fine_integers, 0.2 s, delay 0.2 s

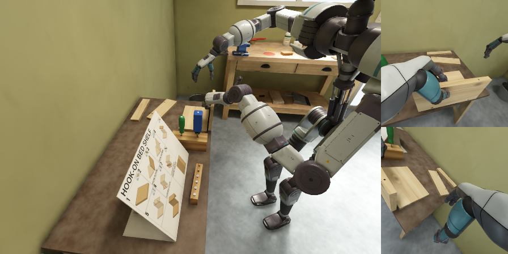R 469 -578 165, 0 0 -100, 100 7 0, 100, tips 21 -2 153, 29 118 155, 6 119 154. L 508 -262 142, -18 -55 -82, -94 35 -3, 11, tips 21 -41 153, 32 -72 154, 6 -73 154. Base. Camera 854 621 727, -19 -76 -62, -97 23 1
46937,-57815,16550,21435,22914,-35,9985,2122,-174,15339,2947,11839,15474,595,11862,15430,50777,-26156,14230,14812,-21449,5060,1114,2144,-4062,15276,3182,-7169,15426,553,-7263,15388,0,0,0

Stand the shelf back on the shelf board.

46930,-57807,16561,21433,22913,-36,10019,2128,-234,15322,2943,11791,15462,595,11845,15475,51362,-26189,13153,14749,-21040,5154,0,2760,-8374,13268,2830,-4218,13922,692,-5764,14690,5,5,0
